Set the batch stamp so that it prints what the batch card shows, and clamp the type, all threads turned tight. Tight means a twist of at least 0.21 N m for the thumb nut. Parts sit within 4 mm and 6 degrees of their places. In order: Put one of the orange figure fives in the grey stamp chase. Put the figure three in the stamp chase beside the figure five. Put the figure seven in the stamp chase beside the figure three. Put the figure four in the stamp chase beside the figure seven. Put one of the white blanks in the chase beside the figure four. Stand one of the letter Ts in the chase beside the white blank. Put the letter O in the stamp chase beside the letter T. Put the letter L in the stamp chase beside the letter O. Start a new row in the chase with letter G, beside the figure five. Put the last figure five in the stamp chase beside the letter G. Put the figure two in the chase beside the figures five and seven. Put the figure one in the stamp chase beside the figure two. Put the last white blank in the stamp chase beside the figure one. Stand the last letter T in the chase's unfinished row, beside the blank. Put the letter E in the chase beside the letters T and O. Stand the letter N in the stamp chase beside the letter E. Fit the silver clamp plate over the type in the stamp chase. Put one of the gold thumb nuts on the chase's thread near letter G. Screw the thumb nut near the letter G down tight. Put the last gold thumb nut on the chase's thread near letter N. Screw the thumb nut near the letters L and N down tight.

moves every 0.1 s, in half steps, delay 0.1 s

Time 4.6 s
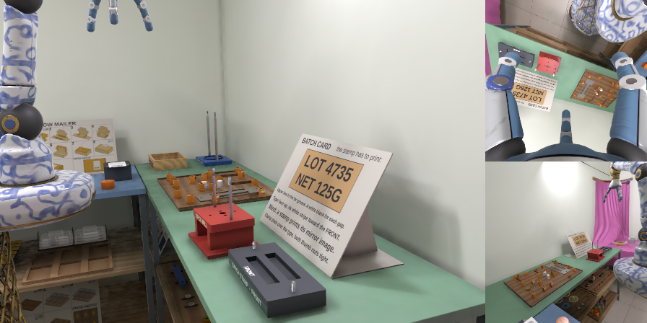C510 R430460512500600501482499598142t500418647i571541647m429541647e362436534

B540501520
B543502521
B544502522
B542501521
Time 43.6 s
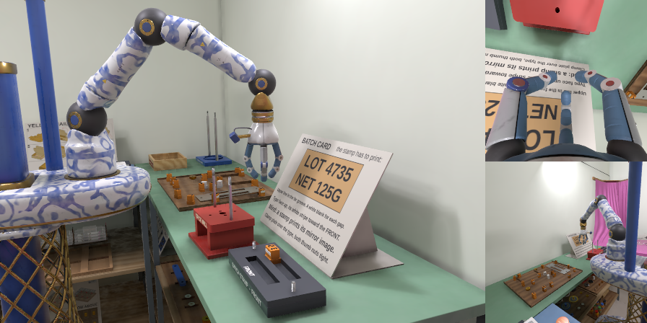C510 R515560534499600506502494600035t500475646i522513647m478513646e444458535

R471492621503518503500
R468504622503516503500
R468514622504516501500
R467518620504516501500
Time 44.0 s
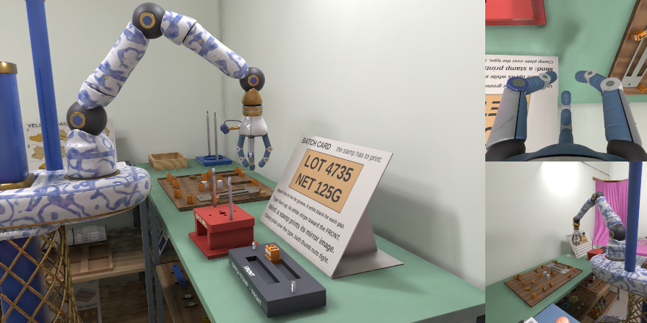C510 R507559564499600507517493598035t500475646i522513647m478513646e440453549

R465520619503516503500
R465520619503516503500
R465520619504516501500
R463522620504516501500
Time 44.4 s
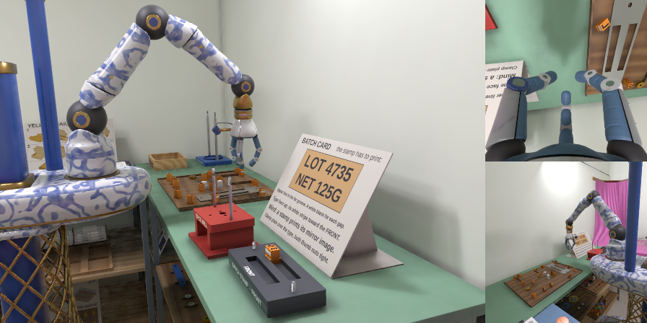C510 R501563587498600509528492596035t500475646i522513647m478513646e440453558

R461522620503516503500
R463522619503516503500
R464520617502516501500
R461520618502516501500
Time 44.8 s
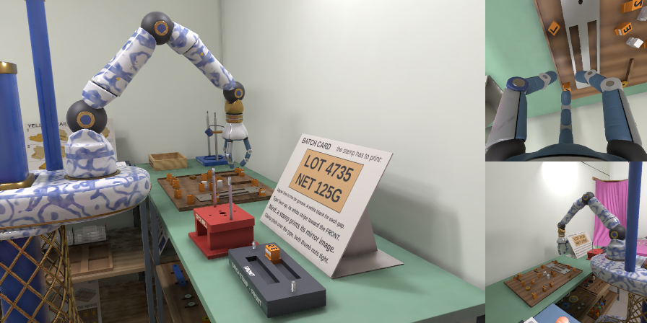C510 R492568613497599511540491591035t500475646i522513647m478513646e440456570

R461520620504516501500
R461522618503516503500
R461522618503516503500
R461522618504516501500
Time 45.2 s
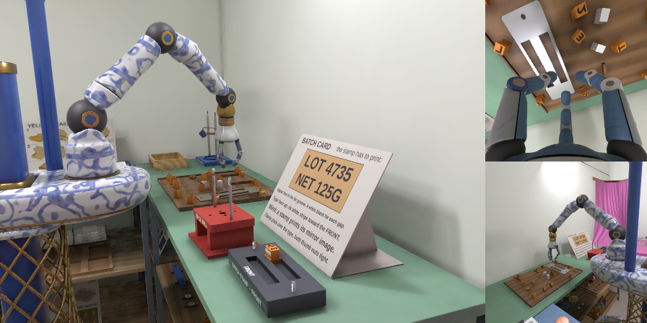C510 R483573642497599512552491585035t500475646i522513647m478513646e439464589

R459520617504516501500
R459520617504516501500
R461522618504516501500
R461522620504516501500
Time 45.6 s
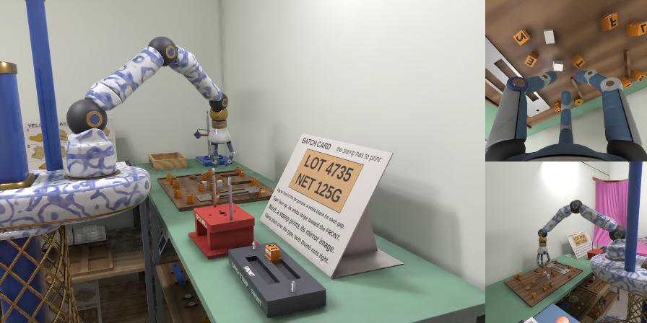C510 R474578668497599514562491578035t500475646i522513647m478513646e435475605

R463522619503518503500
R465520615503516503500
R469520603504514501500
R471516589504512499500
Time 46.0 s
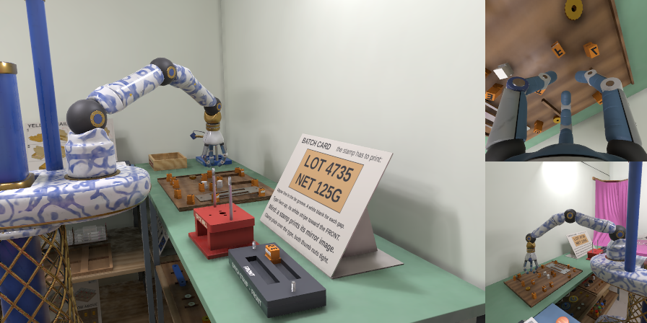C510 R467582691496599515571493570035t500475646i522513647m478513646e432488616

R480512565504510501500
R490508541
R497504520503502499500
hold
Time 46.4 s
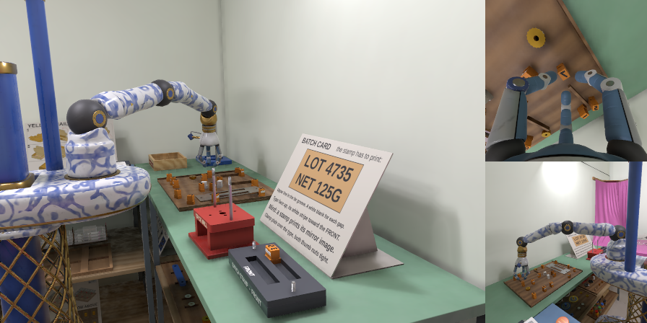C510 R461585706496599516575492565035t500475646i522513647m478513646e428507625

hold
hold
R499512502
R498524506
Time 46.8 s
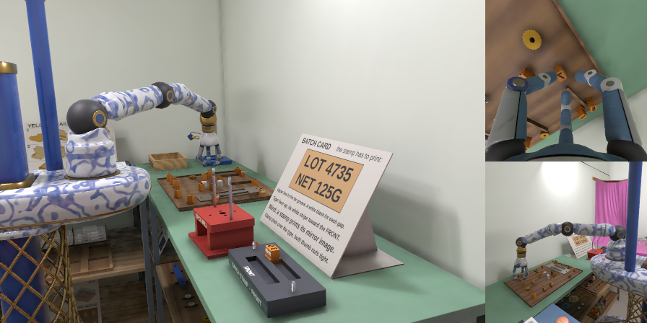C510 R461585706497599517576492565035t500475646i522513647m478513646e428506625

R498530506
R499530502502498501500
R500526500
R500522500
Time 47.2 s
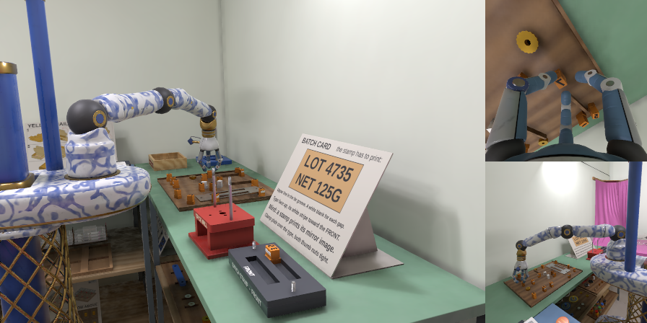C510 R461591707496598517575491566035t500475646i522513647m478513646e428512625

R500512500
hold
hold
R500500500t500502500i497498499m502499500
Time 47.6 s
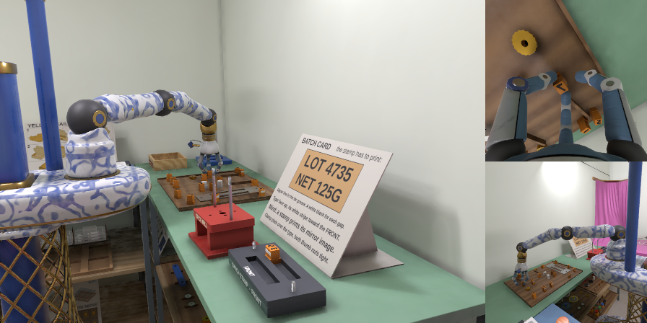C510 R461594707496598518575491566035t500475646i522513647m478513646e428513625

Rt500508500i492495499m507496500
Rt500511500i489493499m510494500
Rt500511500i490494500m510494500
Rt500500499i499500499m501499499
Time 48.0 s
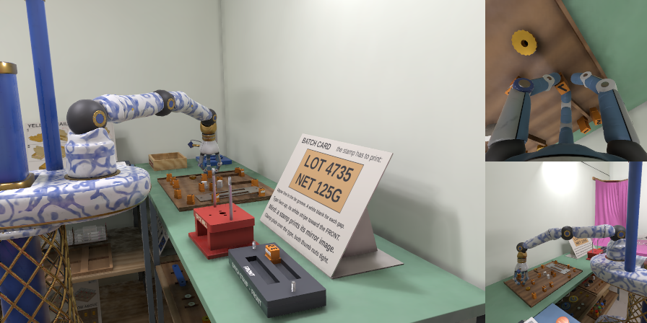C510 R461594707496598518575491566019t500482647i512507647m484511648e428513625

Rt500502497i498499497m505495495
Rt500505495i496497495m508492493
Rt500508496i494497496
Rt500509497i495497497
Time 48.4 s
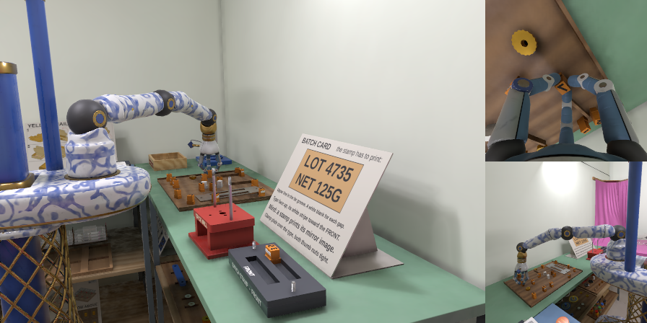C510 R461594707496598518575491566015t500481645i508505642m486511645e428513625

Rt500508497i497499499m506492496
Rm506491496
hold
hold
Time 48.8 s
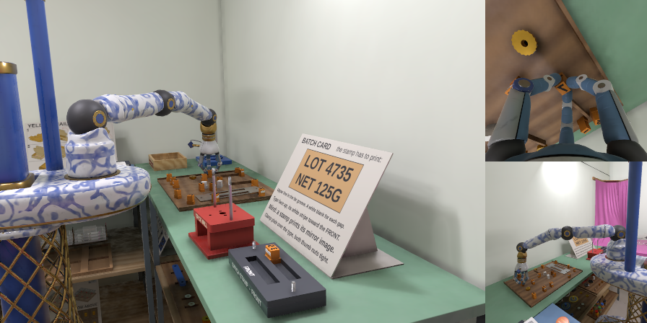C510 R461594707496598518575491566014t500482646i508505642m486511645e428513625

R500480500
R500460500
R501450498500502500500i498498499m506490496
R503450492
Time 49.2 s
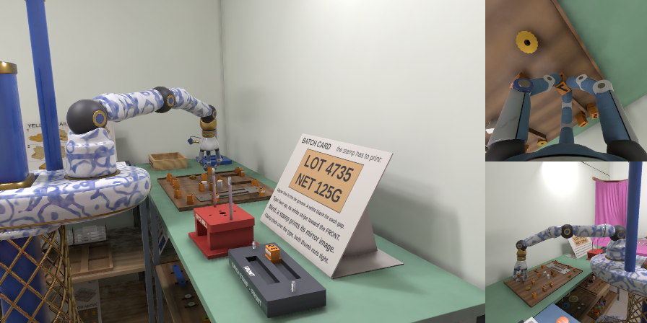C510 R461587707496598518575491565014t500482646i507505642m485510645e428508625

R510460470497510501500
R521474446497520503500
R531482422497528503500
R537484405497534503500
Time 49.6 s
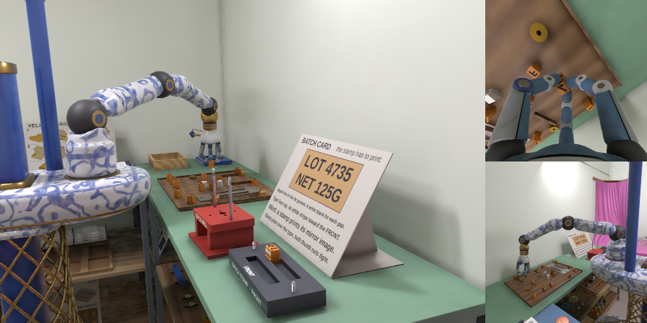C510 R464581699497598517582493557014t500482646i507504643m485510646e429497621

R538482397494538504500i499498499m506489496
R539482393494540504500
R538484395494538504500
R538484395494538504500
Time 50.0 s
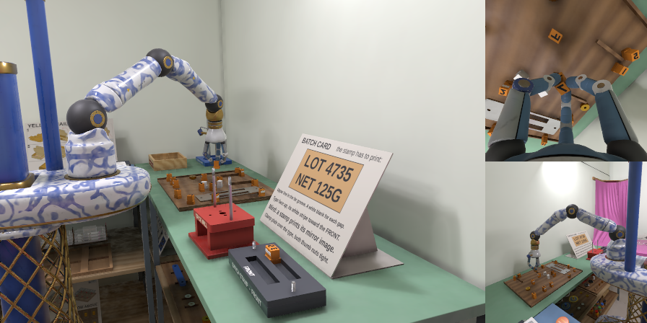C510 R473578677499599515595496531014t500482646i507504642m484509646e431478611

R538484397495538502500
R538484395495538502500
R538484395495540502500
R538484395497540503500
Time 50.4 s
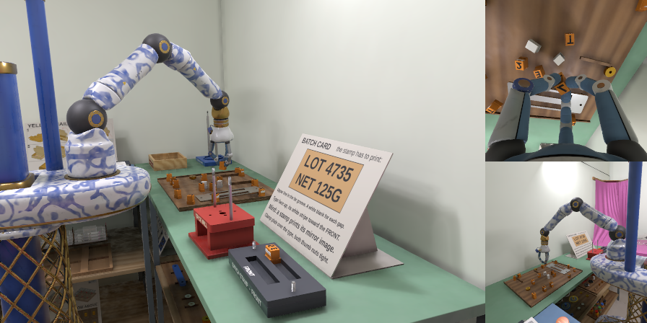C510 R482574654501599513600498503014t500482646i507504642m484509646e432467601

R536484396497538503500
R535484393497538503500
R533484393496540501500
R532484395496540501500
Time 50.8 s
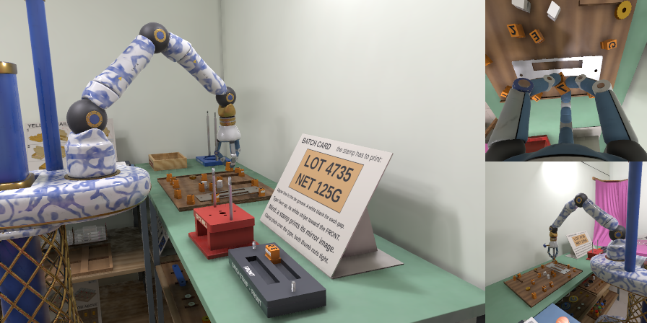C510 R490571631503599511596500474015t500482646i507504642m484509646e433460591

R532484395497538501500
R531486392497538501500
R528484393497540501500
R528484393497540501500
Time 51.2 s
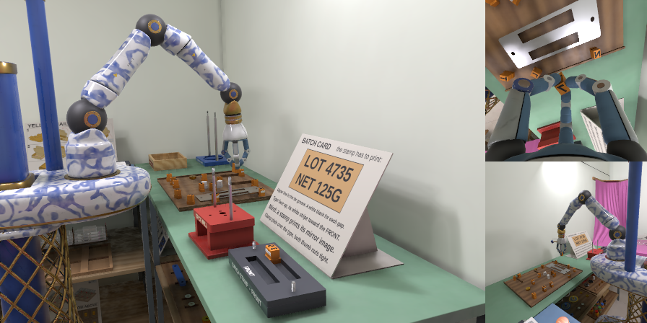C510 R496568608505600508584500446015t500482646i507504642m484509646e433455582

R526484393498538499500
R526484393498538499500
R525484392498540499500e504494476
R523486391500540500500e506496477
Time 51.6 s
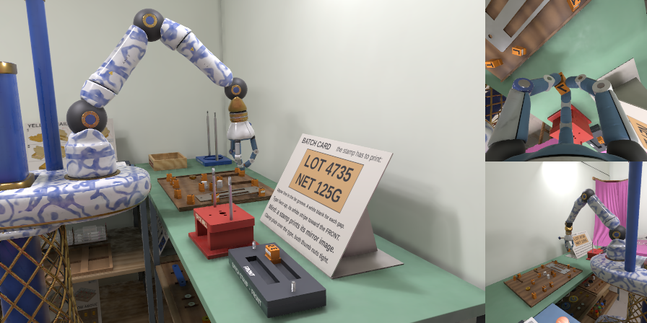C510 R503564581508600506562500422015t500482646i507504642m484509646e434452573

R523484391500540500500
R521484391498538499500
R519484390499538497500
R519486390501540498500
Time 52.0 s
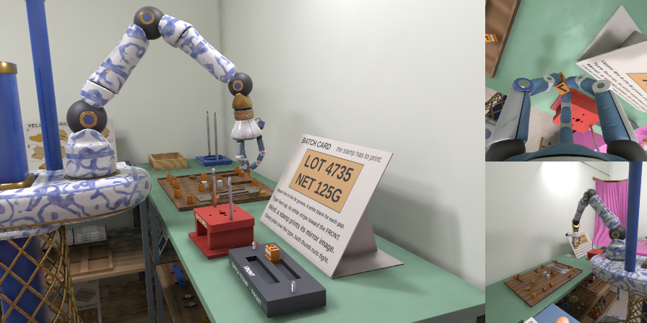C510 R508560557510599503537500407015t500482646i507504642m483509646e436452567

R517486390501540498500
R516484391501538498500
R514484391499538497500
R514484391499540497500
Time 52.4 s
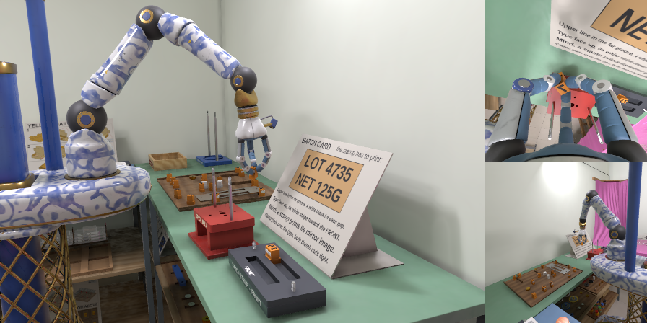C510 R511557533511599501508500400015t500482646i507504642m483509646e440453560

R514484391501540496500
R513486390501538496500
R511486389501538496500
R511490389501538496500
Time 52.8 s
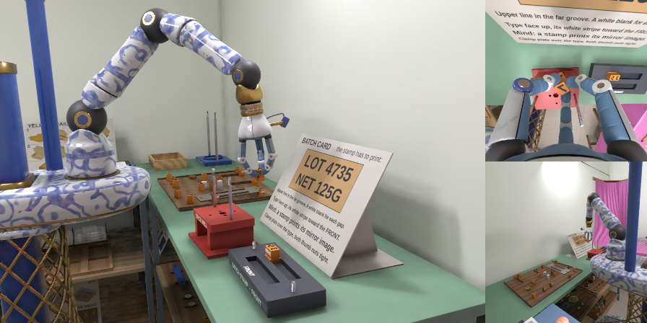C510 R514554512513599499482502402015t500482646i507504642m483509646e443456553

R510504391501538496500i499500499
R508522391501538496500
R508542397502536494500
R507560405502534494500
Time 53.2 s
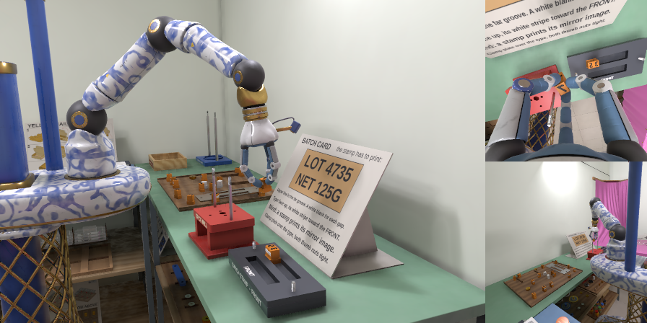C510 R516558486515599497452505412015t500482646i507504642m483509646e452466540

R506570409502532494500
R507574413502530494500
R506566422501526496500
R505554436499522496500
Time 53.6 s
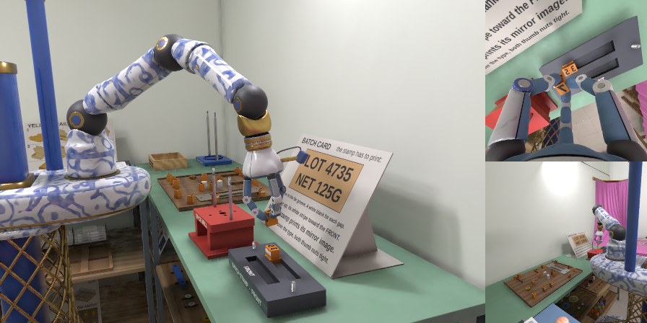C510 R518573467516599496434508425015t500482646i507504642m483509646e459480527

R503540454499516496500
R503526472499510496500i500499500m508490494
R503512486499506497500
hold
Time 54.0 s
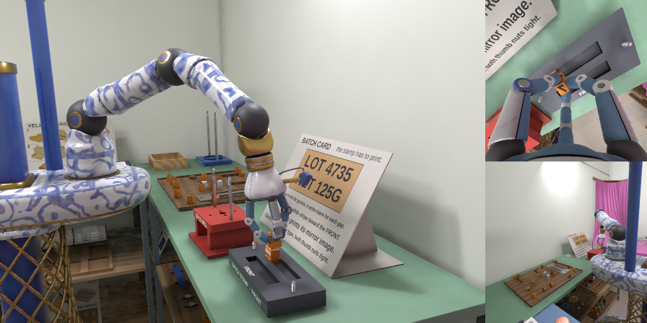C510 R518579460518598495428509431015t500482646i507504642m484509646e460486522

hold
R499500502
R500502500500498500500
R504504501497492501500
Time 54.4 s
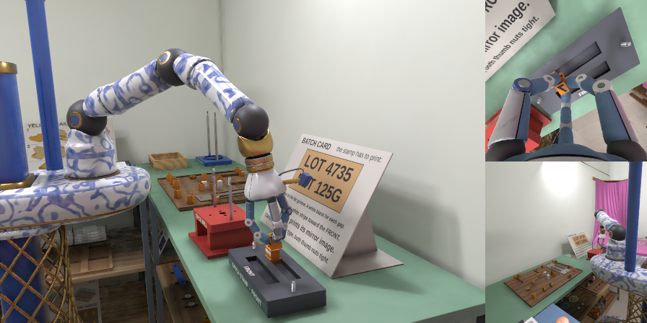C510 R518580460518598494428509431015t500482646i508504642m484509646e460487521

R506508500495484502500
R506514500493484502500
R504518499493488502500
R502524501497492501500
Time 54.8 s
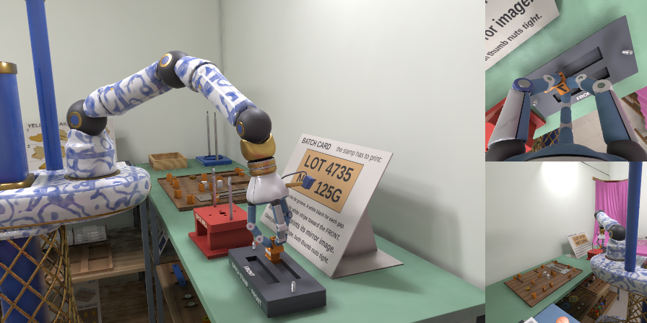C510 R519582460517598492434505425015t500482646i508504642m484509646e460488522

R502526501
R500522500
R499514502
R495506502
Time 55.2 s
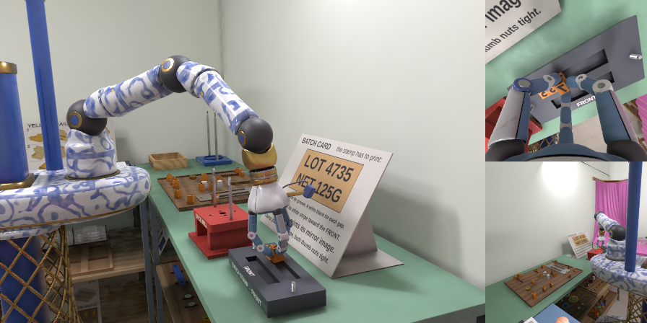C510 R520587460517598492436505423015t500482646i508504642m484509646e461491521

R496504501
R500504500498500506500
R504506501495500513500
R504510506495500515500
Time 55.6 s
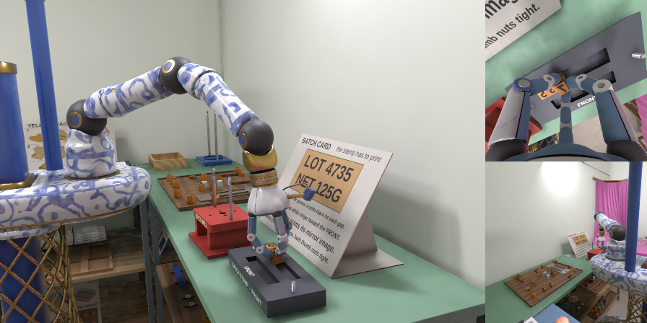C510 R519588460514599491436502423015t500482646i508504642m483509646e462492521

R504510506495500515500
R503508503
R502504501
R500502500t499507497m508491496
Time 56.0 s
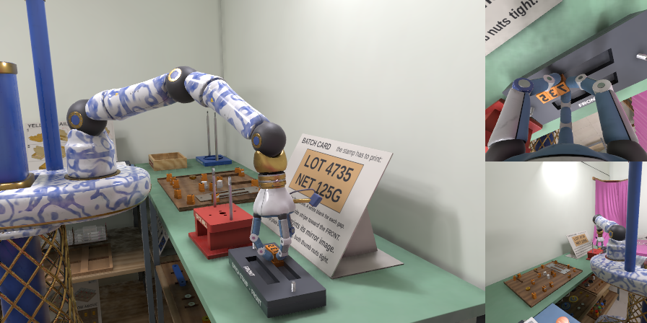C510 R520590461506599488436495423015t500482646i508504642m484509646e464498523

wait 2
Rt499506498m506493497
Rt500502499m502498499
Rt500499500i501500500m499500500
Rt500499500i501501500m499500500
Rt500498500i502501500m498500500
Rt500498500i503502501m498501500
Rt500497500i503502501m497501500
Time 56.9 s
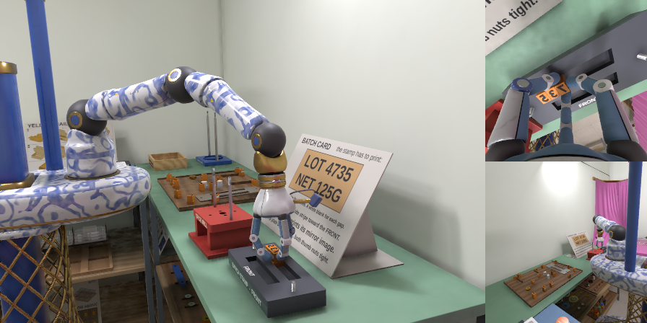C510 R520590461506599488436495423018t500480646i509504642m482510646e464498523

hold
Ri506504502
Rt500499500i507505502
hold
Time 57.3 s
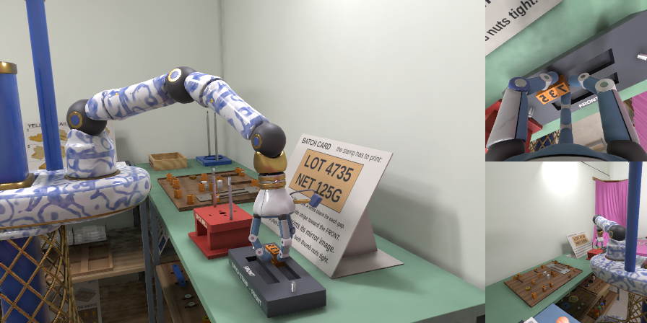C510 R520590461506599488436495423025t500477646i513507644m480511646e464498523

Ri505503502m500501500
hold
Ri503501501
Rt500499500i502501501
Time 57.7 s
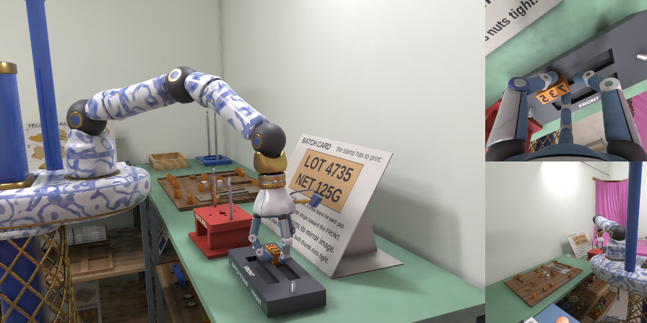C510 R520590461506599488436495423031t500476646i519511646m480512647e464498523

R500496500
R500480500
R501462504t500499500i502501500m499501500
R503450522499494502500
R508440545499486504500i501501500
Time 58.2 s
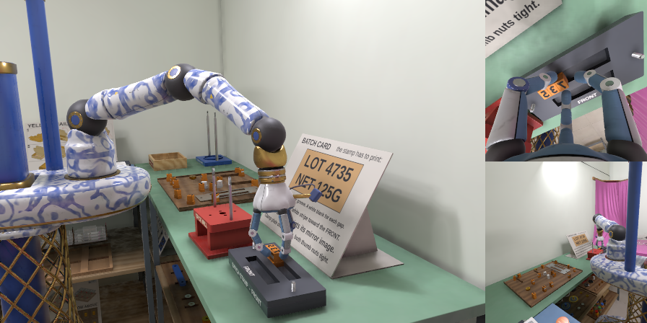C510 R520585461506599488437495423033t500475646i521512647m479513647e464493525

R504432569499480504500m499500500
R498426584499474504500
R491422588501470504500
R484422588500468506500
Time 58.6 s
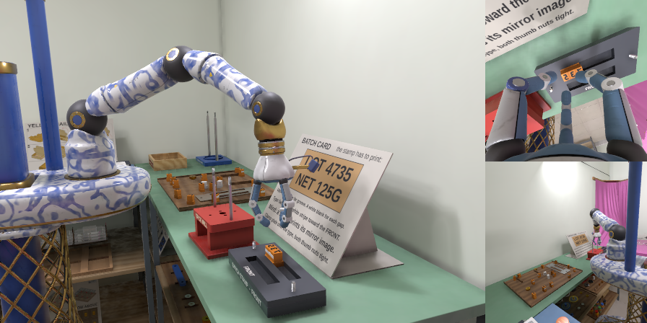C510 R521572474506599488448493415035t500475646i522513647m478513647e462482535

R480424588500470506500e465434564
R479430586500470506500
R478446575500472506500
R480462563501478504500
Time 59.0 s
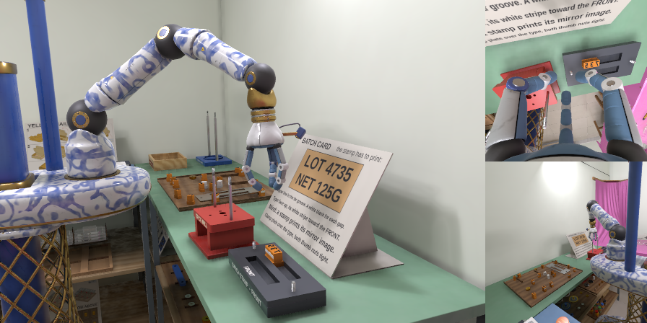C510 R516554495506599489472491404035t500475646i522513647m478513647e451464551

R485478550502482505500
R488488540501484504500
R485496550501482504500
R475502567501476504500
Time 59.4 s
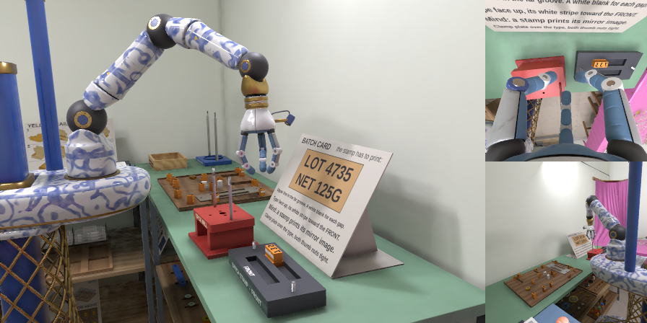C510 R513550505505599489484490402035t500475646i522513647m478513647e447459554

R466508586501468504500
R462512597501464504500
R460514603500462506500
R457516606500460506500
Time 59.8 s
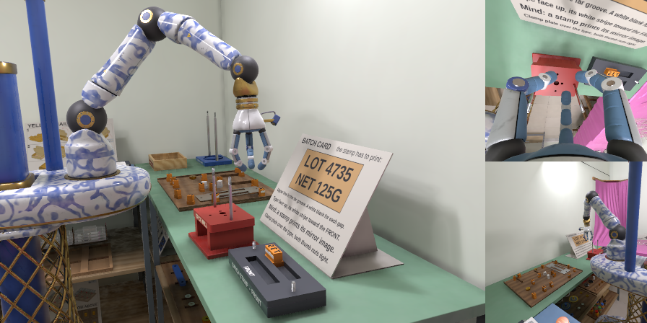C510 R507552522505599491506490401035t500475646i522513647m478513647e439453561

R456516603500460506500
R455516601501462504500
R455518601501462504500
R455518601502460505500
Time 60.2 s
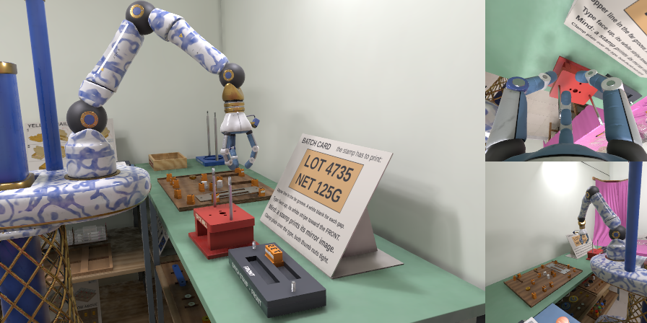C510 R496556548505600491539490408035t500475646i522513647m478513647e427447569

R453518600502460507500
R451520599500462506500
R451520599501462504500
R451518599502462505500
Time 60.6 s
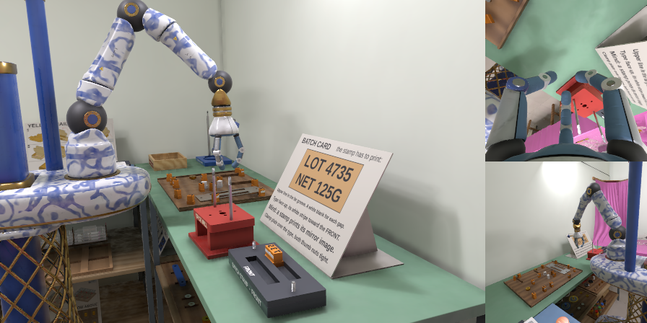C510 R486560567503600492561492422035t500475646i522513647m478513647e422445572

R449518599502462505500
R451518599501460503500
R449520599501460503500
R449520599502462505500
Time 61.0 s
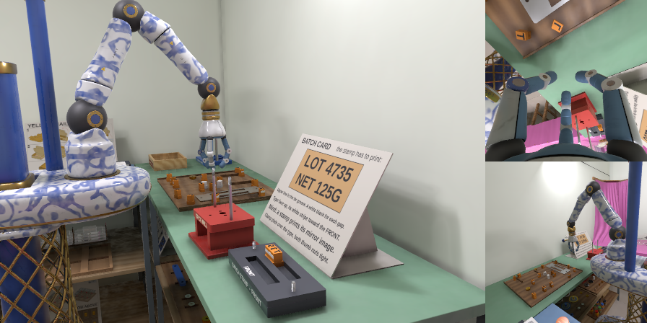C510 R476564589503600493582494443035t500475646i522513647m478513647e417445577

R449518599502462505500
R449518599503460503500
R448518596503460503500
R448520596501462503500
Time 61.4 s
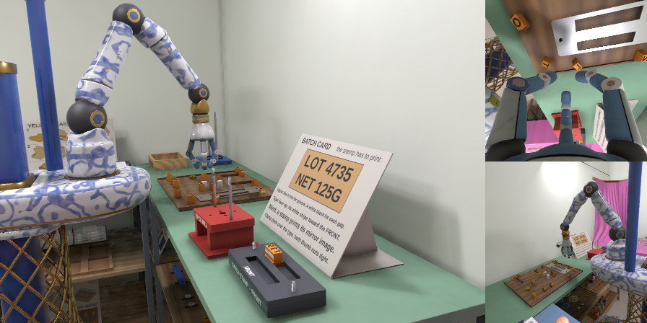C510 R464568610502600495595496470035t500475646i522513647m478513647e415447584

R447520598501462503500
R447518598503460503500
R447518598503460503500
R447520598503462503500
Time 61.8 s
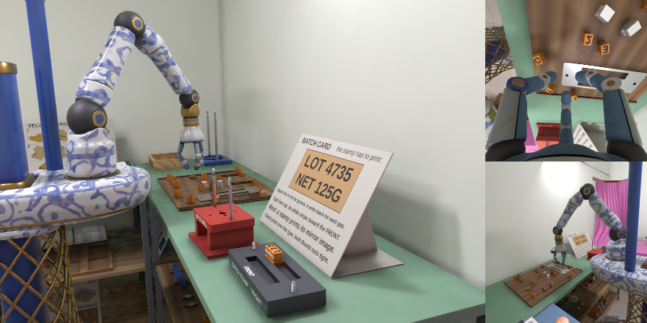C510 R453573632502600495600498499035t500475646i522513647m478513647e413451593

R447520598503462503500
R448518596501462503500e485534550
R448518596502460501500
R447520598504460501500
